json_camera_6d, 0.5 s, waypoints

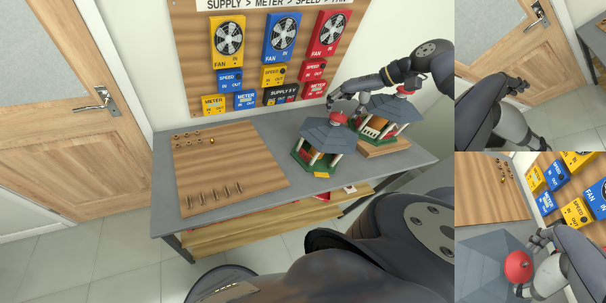R 398 -143 590, 2 61 79, -85 -40 33, 60, tips 15 6 124, 24 81 125, 6 80 126, -10 41 62, -22 39 56. L -462 95 295, 0 65 76, 41 69 -60, 96, tips 15 12 123, 21 -106 124, 4 -106 125, -13 -107 122, -28 -104 102. Base. Camera 598, 0 -65 -76
{"right": {"position": [0.398, -0.143, 0.590], "rotation": [-0.521, 0.680, -0.516, -0.854, -0.404, 0.329], "gripper": 0.060, "thumb": [0.015, 0.006, 0.124], "index": [0.024, 0.081, 0.125], "middle": [0.006, 0.080, 0.126], "ring": [-0.010, 0.041, 0.062], "little": [-0.022, 0.039, 0.056]}, "left": {"position": [-0.462, 0.095, 0.295], "rotation": [0.911, -0.312, 0.268, 0.412, 0.690, -0.595], "gripper": 0.096, "thumb": [0.015, 0.012, 0.123], "index": [0.021, -0.106, 0.124], "middle": [0.004, -0.106, 0.125], "ring": [-0.013, -0.107, 0.122], "little": [-0.028, -0.104, 0.102]}, "base": [0.000, 0.000, 0.000]}

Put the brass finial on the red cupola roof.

{"right": {"position": [0.324, -0.128, 0.582], "rotation": [-0.520, 0.675, -0.523, -0.854, -0.400, 0.334], "gripper": 0.039, "thumb": [0.015, 0.020, 0.124], "index": [0.024, 0.074, 0.125], "middle": [0.006, 0.073, 0.126], "ring": [-0.010, 0.040, 0.066], "little": [-0.021, 0.039, 0.059]}, "left": {"position": [-0.462, 0.095, 0.295], "rotation": [0.911, -0.312, 0.268, 0.412, 0.691, -0.594], "gripper": 0.096, "thumb": [0.015, 0.012, 0.123], "index": [0.021, -0.106, 0.124], "middle": [0.004, -0.106, 0.125], "ring": [-0.013, -0.107, 0.122], "little": [-0.028, -0.104, 0.102]}, "base": [0.000, 0.000, 0.000]}
